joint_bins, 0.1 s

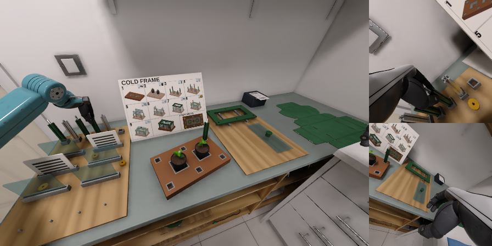R joints 130 95 -84 121 91 -85 23, 425 -427 1051, 0 0 -100, 100 6 0, 46, tips 15 16 124, 24 77 125, 6 77 125. L joints 73 62 -40 86 50 -79 36, 618 484 940, 3 1 -100, -92 -39 -3, 3, tips 15 -33 124, 16 -58 125, 7 -44 72. Torso joints 204. Base. Head 6 37. Camera 199 9 1271, 79 8 -61, 10 -99 0

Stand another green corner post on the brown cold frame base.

128 128 128 128 128 128 128 122 128 128 128 128 128 128 128 128 128 128 128 128 128 128 128 128 0 128 128 128 128 129 128 128 127 127 128 128 128 128 128 128
